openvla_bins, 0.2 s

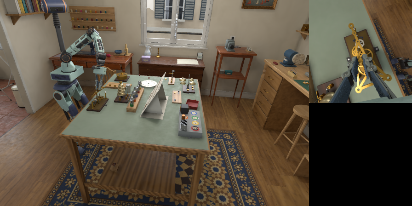R -506 -140 1682, -13 99 10, -97 -14 19, 15. Base. Camera 890, 2 -87 -50

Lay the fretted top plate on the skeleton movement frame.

127 141 127 128 134 130 1 128 128 128
